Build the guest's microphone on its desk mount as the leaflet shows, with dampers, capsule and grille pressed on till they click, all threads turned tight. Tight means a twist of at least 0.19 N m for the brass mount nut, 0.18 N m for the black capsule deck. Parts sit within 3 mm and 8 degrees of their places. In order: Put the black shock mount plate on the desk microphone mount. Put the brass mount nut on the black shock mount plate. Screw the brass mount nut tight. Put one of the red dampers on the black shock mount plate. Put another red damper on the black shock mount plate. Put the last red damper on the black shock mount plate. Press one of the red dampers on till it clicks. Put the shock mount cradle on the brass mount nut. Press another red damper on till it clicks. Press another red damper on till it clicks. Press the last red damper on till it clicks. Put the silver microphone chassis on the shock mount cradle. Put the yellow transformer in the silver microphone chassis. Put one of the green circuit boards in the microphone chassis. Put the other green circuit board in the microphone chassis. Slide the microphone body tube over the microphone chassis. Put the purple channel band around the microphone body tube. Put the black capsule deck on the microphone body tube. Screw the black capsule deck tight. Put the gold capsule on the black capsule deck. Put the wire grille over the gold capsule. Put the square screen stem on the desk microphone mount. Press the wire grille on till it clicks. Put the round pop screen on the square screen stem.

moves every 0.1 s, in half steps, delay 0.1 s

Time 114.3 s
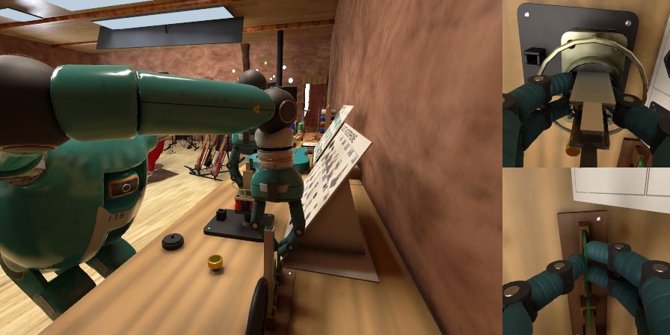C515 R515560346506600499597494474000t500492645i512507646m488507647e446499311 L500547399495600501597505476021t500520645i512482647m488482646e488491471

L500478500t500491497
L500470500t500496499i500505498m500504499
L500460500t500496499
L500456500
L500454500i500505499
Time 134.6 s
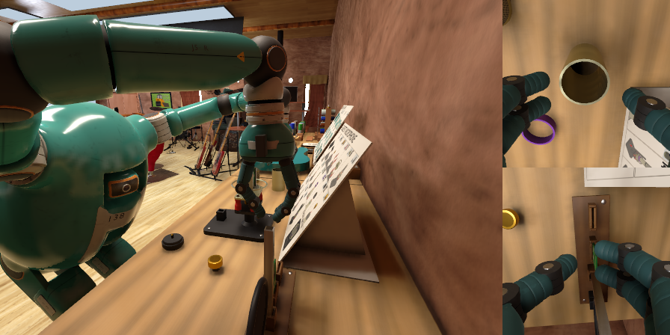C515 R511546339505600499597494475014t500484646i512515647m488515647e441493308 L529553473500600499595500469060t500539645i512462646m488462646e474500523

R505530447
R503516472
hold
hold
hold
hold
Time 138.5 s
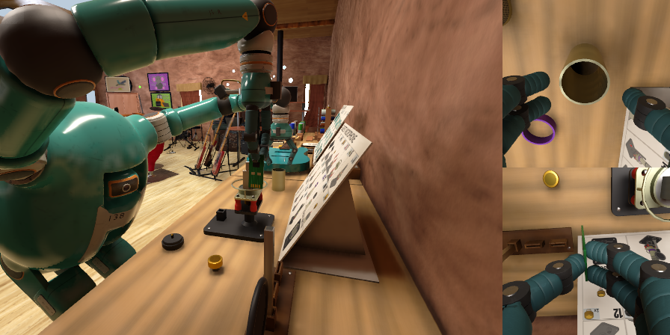C515 R505521368500600500518500598000t500492645i512506646m488506647e448485324 L529553473500600499595500469060t500539645i512462646m488462646e474500523

R486468574503400503500e513478551
R486472574503400503500e516486552
R487474571503400503500e512482554
R487476571505402502500e511482554
R488492568505408502500e514498548
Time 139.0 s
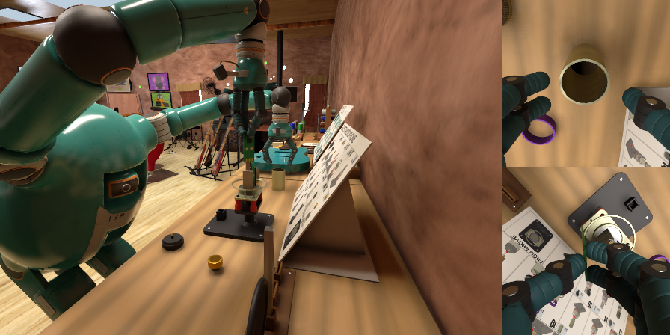C515 R501512387496600501432497573000t500492645i512506646m488506647e452480338 L529552473500600499595500469060t500539645i512462646m488462646e474500523

R491512559505418502500e518512536
R495536535504448500500e515520509
R497550512503480501500e510522489
R500536500
R500512500500500500500
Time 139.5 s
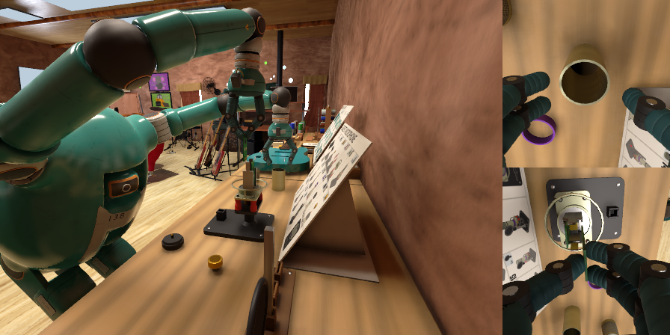C515 R499518399494600502403494523000t500492645i512506646m488506647e456483344 L529552473500600499595500469060t500539645i512462646m488462646e474500523

R500502500
hold
hold
R500500500
R500502500 L500512500
R502508499 L497532499501502502500
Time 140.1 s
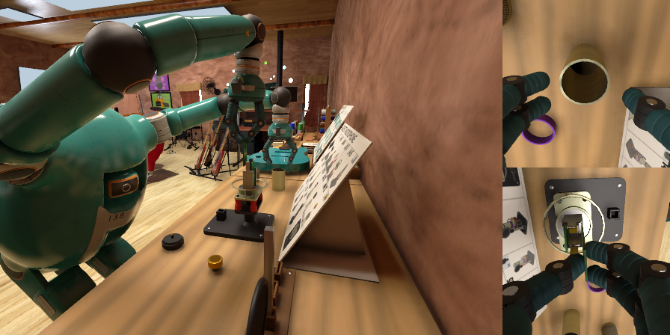C515 R499519399494600502403494523000t500492645i512506646m488506647e456483343 L529553473500600499595500469060t500539645i512462646m488462646e474500523

R504512498 L497546499
R504514498 L499546498
R500516500499500498500 L500534500t500492500i500508500m500508500
R500522500i500494498m500492496 L500518500t500499500i500501500m500501500
R500528500 L500506500t500495500i500503500m500504500
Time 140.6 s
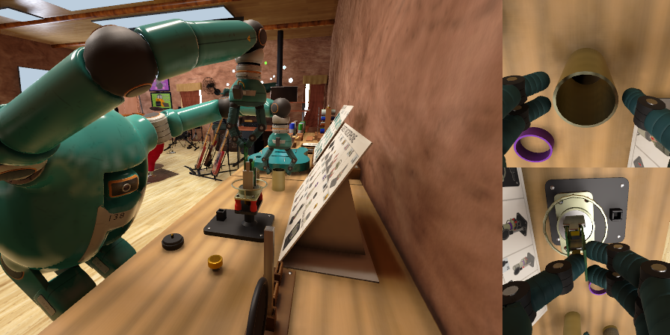C515 R499523399495600501403495523000t500492645i512506646m488506647e456485342 L528563472499600500595501468054t500536645i512465646m488465646e475504524

R500532500 Lt500495500i500505500m500505500
R500534500 Lt500495500i500505500m500505500
R500534500 Lt500495500i500505500m500505500
R500528500 Lt500501500i500505500m500501500
Lt500498500i500501500m500501500
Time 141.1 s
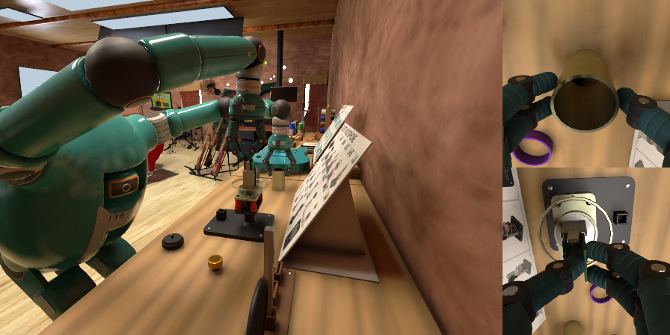C515 R499531399495600501403495523000t500492645i512507647m488506646e458489340 L528563472499600500595501468046t500532645i512469646m488469647e475504524

Lt500494499i500503499m500504499
R500500500 Lt500490498i500505499m500507499
hold
Lt500491498i500507499m500507499
hold
Rt500504498i500497499m500497499 L499484498m500507499
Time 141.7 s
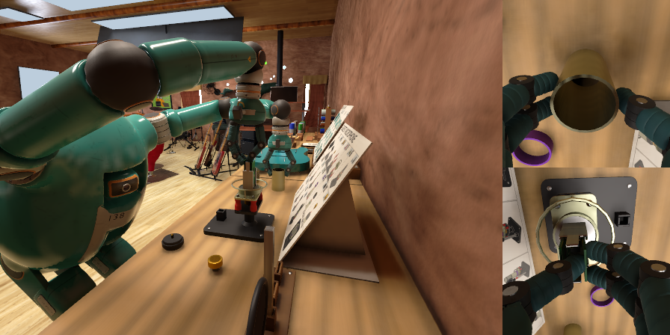C515 R499532399495600502403495523000t500492645i512507647m488506646e458490340 L528563472499600500595501468044t500531645i512470646m488470647e475504524

R498500501t500501500i500499500m500499500 L497458493
Rt500498500i500502500m500501500 L491436474
Rt500497500i500503500m500503500 L480426450
L474422431500498500500e515468463
L470420421e517462453
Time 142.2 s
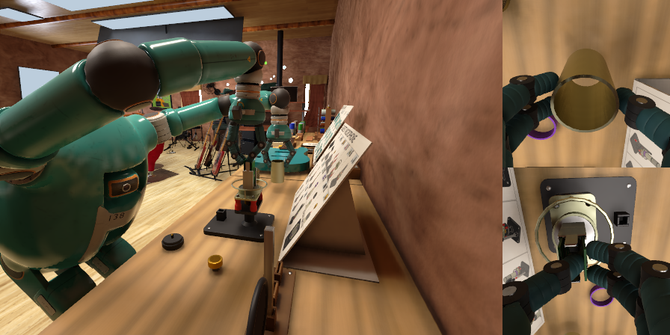C515 R499532399495600502403495523002t500489646i512509647m488508647e458490340 L526549465499600500595501468044t500531645i512470646m488470647e477498519

R498486496e494486501 L469420418500498500500
R499462492500502500500 L468422416500498500500
R498448475500504500500t500492500i500508500m500508500 L468422416500496500500
R498450446500506500500t500484500i500517500m500517500 L469422418
R497462418499510498500t500485500i500517500m500517500 L468424416500498500500
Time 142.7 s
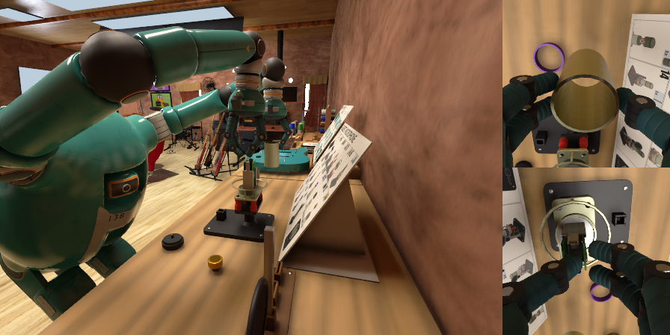C515 R499526397495600501403495525007t500487645i512511647m488510647e456486339 L519531445500600500596500471044t500531645i512470646m488470647e481491506

R496474399499512498500e465488435 L466428412500498500500
R495480393499512498500e453478433 L464438407500496500500
R494482391499512498500t500498500e452482436 L461452401
R494488391497514499500e457494440 L460470398500498500500
R495494389497514499500e460504443 L460488393500498500500
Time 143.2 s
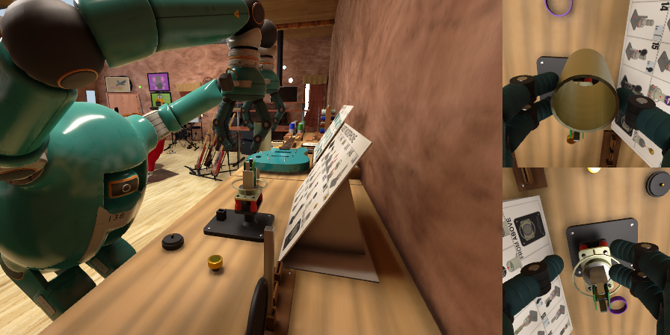C515 R498518368497600502407497536039t500472646i512528647m488527647e444482320 L509512418500600500596500473044t500531645i512470646m488470647e483480480

R496498391499512498500e461510445 L464504402500496500500
R496500391499512498500e461512450 L470512421
R494504391497514497500e460510454 L480510450
R495506393497514497500 L491506480
R497506408499510498500 L498500496
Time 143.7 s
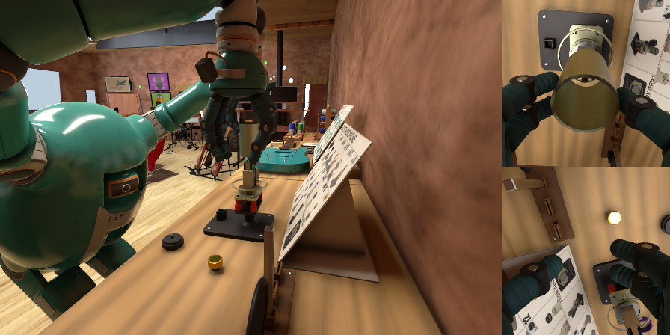C515 R498518341499600501411499546039t500471646i512528647m488527647e436485308 L501513398499600501597501475044t500531645i512470646m488470647e482479466

R499506426499508498500
R497502453
R498500479
R499500498498502501500
hold
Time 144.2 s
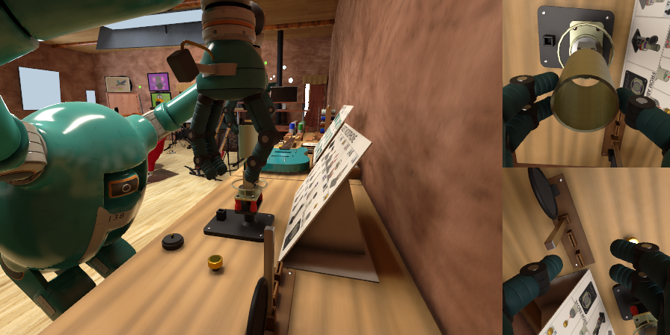C515 R497519324500600500414500551039t500471646i512528647m488527647e431487302 L501513398500600500597500475044t500531645i512470646m488470647e482479465

R501500502500500500500
L501502502
L502510504499498503500
L502516504
L501520502
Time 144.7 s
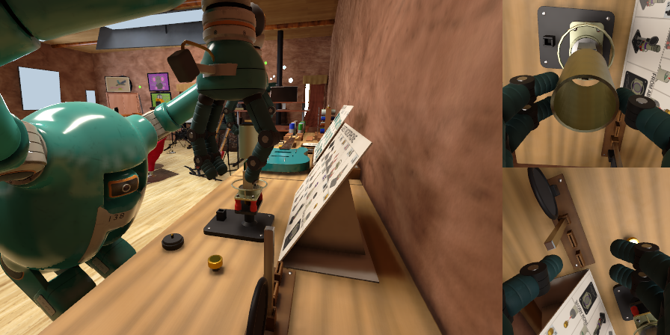C515 R497519325500600500414500552039t500471646i512528647m488527647e431487303 L501515398498600500597501476044t500531645i512470646m488470647e483480466

L500522500
L500526500
L500526500
L500522500
L500520500e502502504
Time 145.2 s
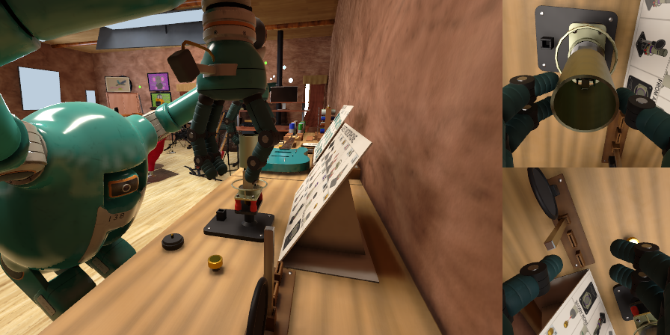C515 R497519325500600500414500552039t500471646i512528647m488527647e431487303 L501521399498600500597501476044t500531645i512470646m488470647e484482468

L500524500
L500530500
L500536500
L500538500
L500538500
